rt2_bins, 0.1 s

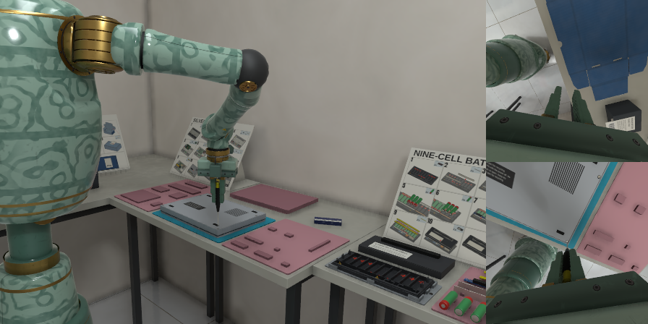R 391 -318 126, 3 1 -100, 31 -95 0, 12. L 264 386 199, 1 0 -100, 76 64 1, 22. Base. Camera -633 -884 506, 88 42 -22, 43 -90 1

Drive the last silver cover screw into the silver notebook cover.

0 128 128 128 128 128 129 254 128 128 128 128 128 128 204 128 128 128
